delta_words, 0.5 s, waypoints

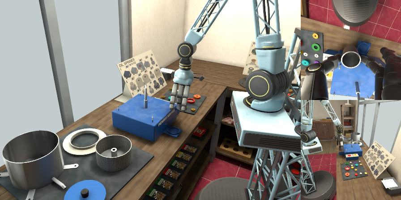R 176 583 1126, -2 100 -2, -34 -3 -94, 50, tips 0 -38 176, 30 94 176, 0 35 178, -30 95 176. Base. Camera 755, 1 46 89, 100 -1 0

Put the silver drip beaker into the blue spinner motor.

R left 42 down 71 near 67 tipnear 1 ccw 2 close 15t500512497i500501500m500481495r500500500 B500500500
